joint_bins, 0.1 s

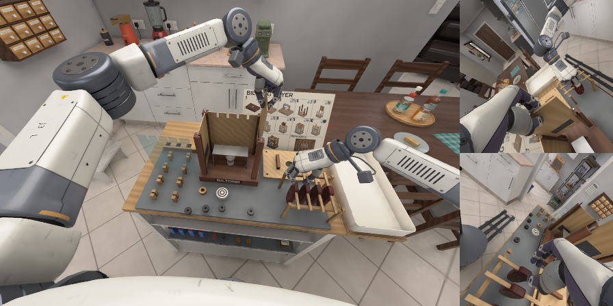R joints 59 60 -70 107 102 -63 -52, 458 -195 184, 0 0 -100, 0 100 0, 22, tips 15 28 124, 24 65 125, 6 65 125, -10 40 66, -22 39 60. L joints 97 13 -86 63 119 -68 -45, 608 -55 376, 2 -2 -100, 3 100 -2, 0, tips 15 -40 124, 24 -53 125, 7 -53 125, -9 -36 64, -21 -40 53. Torso joints 864. Base. Head 6 50. Camera 127 8 692, 64 7 -76, 11 -99 0

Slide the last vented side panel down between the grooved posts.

128 128 128 128 128 128 128 57 128 128 128 128 128 128 128 128 128 128 128 128 128 128 128 122 130 126 131 125 135 126 0 128 128 128 128 128 128 128 128 128 128 128 128 128 128 128 128 128 128 128 128 128
